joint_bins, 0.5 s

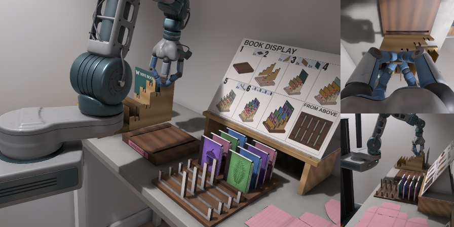R joints 6 -33 10 104 -16 62 -101, 528 196 213, -2 14 -99, -80 59 10, 7, tips 0 -12 156, 12 0 156, 0 13 156, -14 0 156. Torso joints 592. Base. Camera 2 -690 492, 50 79 -36, 86 -51 8

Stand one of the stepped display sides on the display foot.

129 128 130 129 128 125 125 0 128 127 129 128 129 128 128 128 128 129 129 128 128 128 128 128
